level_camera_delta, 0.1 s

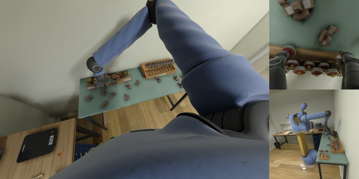R -278 685 498, -21 89 40, -92 -4 -39, 152, tips 0 -93 176, 15 90 178, -15 89 178. Base. Head -16 57. Camera 1528, 0 84 54, 100 0 0

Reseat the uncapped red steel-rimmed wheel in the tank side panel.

R500502504499500501500t500502501i500500499m500500500 B500500500
